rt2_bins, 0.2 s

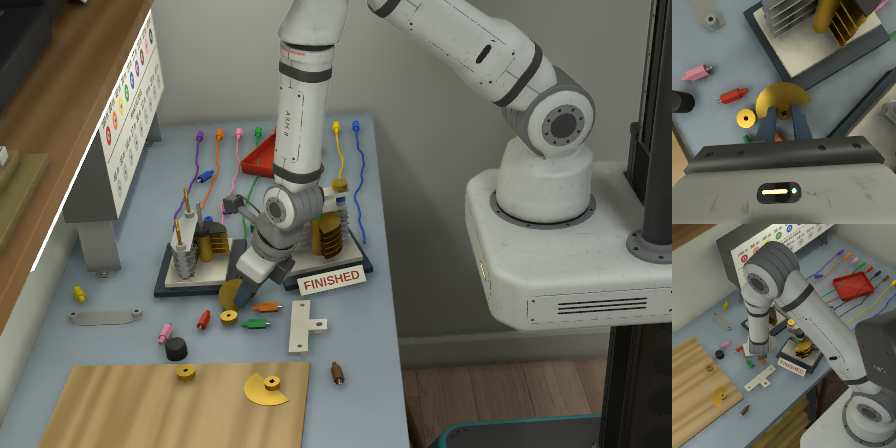R 544 23 18, 43 -23 -87, -47 -88 0, 22. Base. Camera 374 1312 924, 1 -85 -52, -100 3 -6

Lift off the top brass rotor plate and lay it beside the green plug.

0 128 128 128 128 128 128 220 128 128 128
